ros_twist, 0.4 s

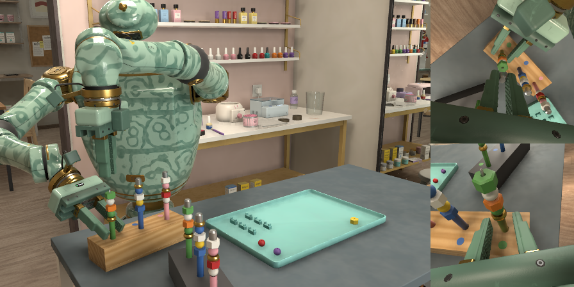R 660 99 68, 39 77 -50, 89 -45 1, 30. L 664 103 189, -2 0 -100, -99 16 2, 11. Base. Camera 1378 374 410, -97 -9 -23, -9 100 -1

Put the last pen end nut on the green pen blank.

right_twist: {linear: {x: 0.000, y: 0.000, z: 0.000}, angular: {x: 0.00, y: 0.00, z: 0.00}}
right_gripper: {position: 0.030}
left_twist: {linear: {x: -0.001, y: 0.003, z: 0.001}, angular: {x: 0.00, y: 0.00, z: 0.00}}
left_gripper: {position: 0.000}
cmd_vel: {linear: {x: 0.000, y: 0.000}, angular: {z: 0.000}}
